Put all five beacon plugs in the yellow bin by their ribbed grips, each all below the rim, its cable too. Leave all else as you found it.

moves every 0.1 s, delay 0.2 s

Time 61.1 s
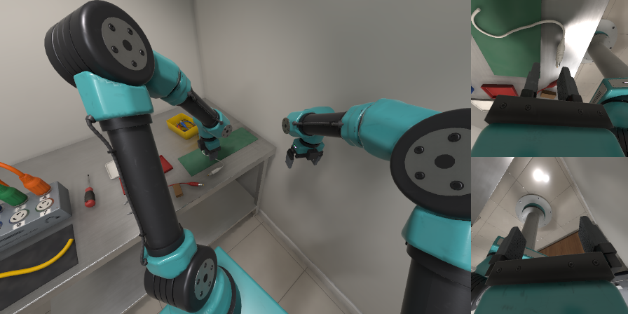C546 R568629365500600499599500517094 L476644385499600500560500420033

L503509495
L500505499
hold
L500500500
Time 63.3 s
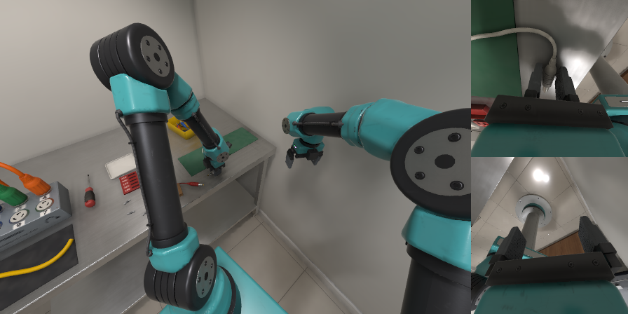C546 R568630365500600499599500517094 L478664382500600500564500423018

hold
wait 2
L500496501
L499491501
L497483502500498501500
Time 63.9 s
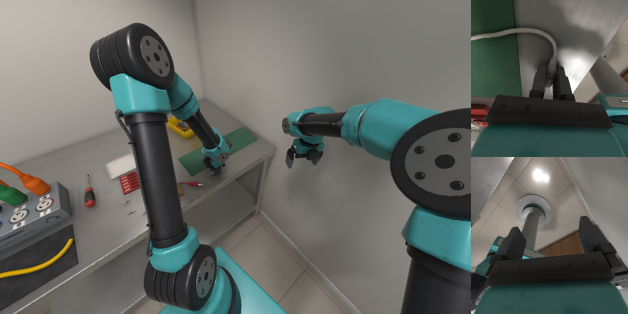C546 R568630365500600499599500517094 L478664382500600500564500423017

L496476504500497501500
L495469506500496500500
L493463508500495500500
L490458511500494501500
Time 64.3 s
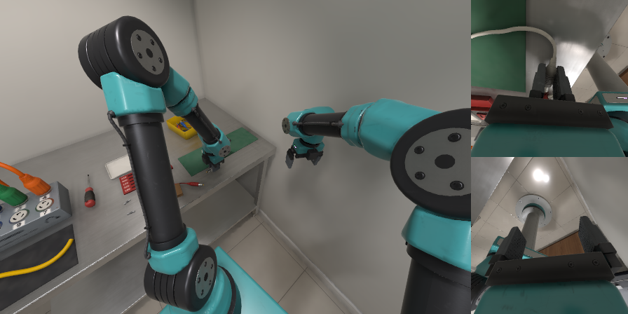C546 R568630365500600499599500517094 L477655383499600500566501425017

L488457515500493501500
L487457519500493501500
L486459522500493501500
L485462525500492501500
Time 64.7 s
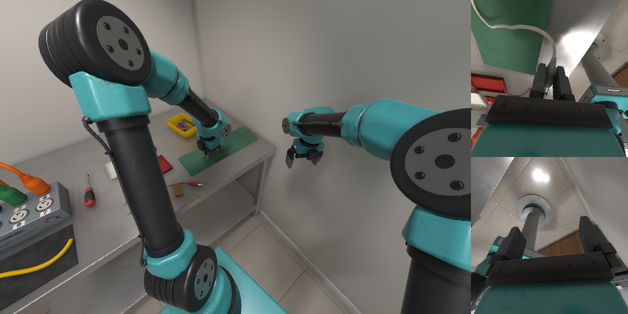C546 R568630365500600499599500517094 L472636389499600501573501432017

L484464528500492500500
L483468531500492500500
L482470534500493501500
L482474536501493501500
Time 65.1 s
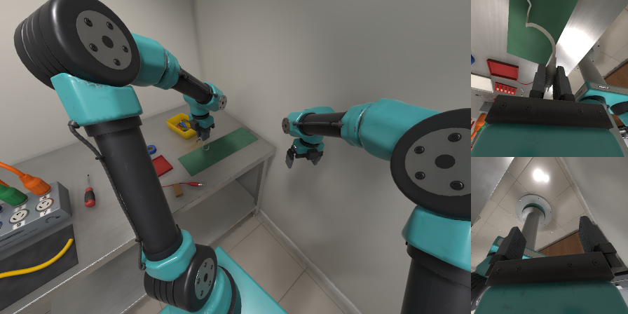C546 R568630365500600499599500517094 L466619400499600500581501441017

L481477538501492501500
L479481539501492501500
L478485539501493501500
L477489538501493501500
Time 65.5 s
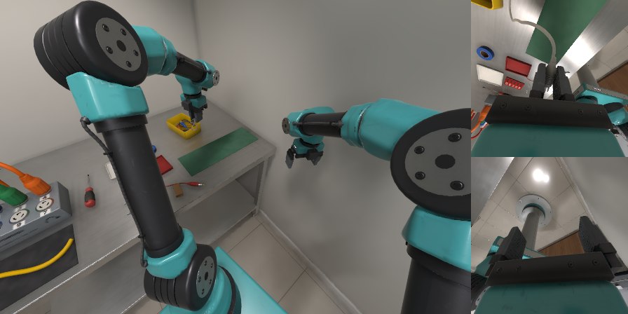C546 R567630365500600499599500517094 L457608417498600501587502451017

L478493535500493501500
L481496529500494500500
L484498523501496500500
L489499515501497501500
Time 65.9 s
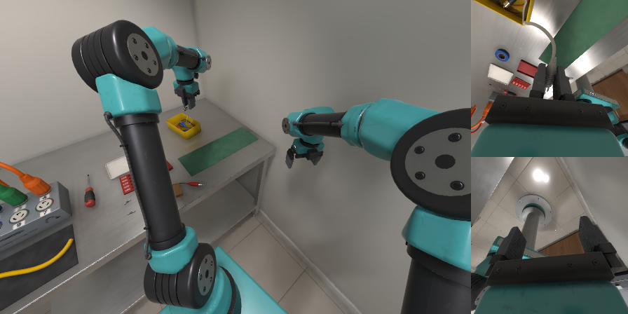C546 R568630365500600499599500517094 L447604434497600500592503461017

L493500509
L497500504
L499500501
hold
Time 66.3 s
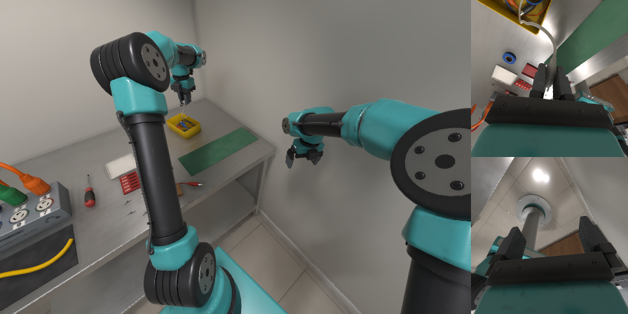C546 R568630365500600499599500517094 L443603439496600501593504464017

hold
hold
hold
L499502501
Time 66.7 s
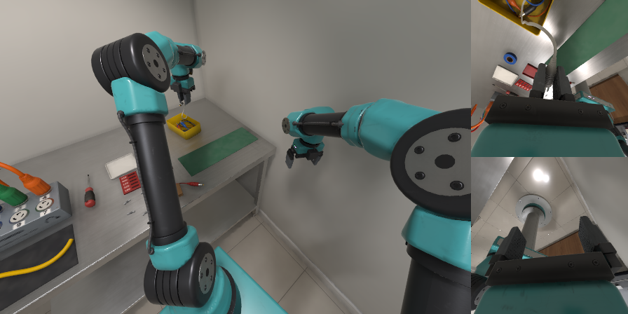C546 R568630365500600499599500517094 L443603439496600501593504464017

L497504501500501499500
L496509502499503499500
L495515503499504499500
L495523505498504499500
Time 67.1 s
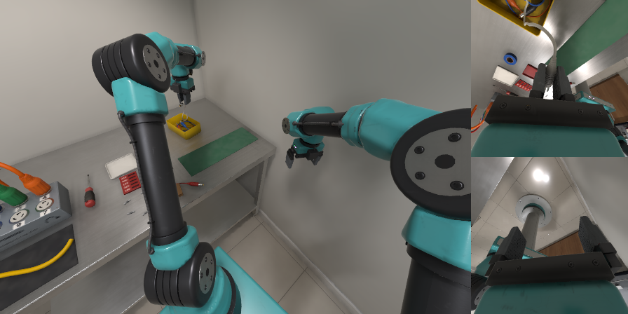C546 R568630365500600499599500517094 L442605439497600501593503462017

L495528506498503498500
L496532508498502498500
L495535510498501498500
L493536513497499498500
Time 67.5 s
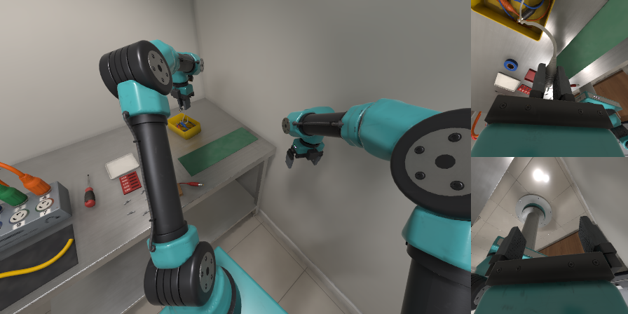C546 R568630365500600499599500517094 L440615441499600498591500458017

L492536515497497498500
L491534516498495498500
L491533517498493499500
L491531518498491499500
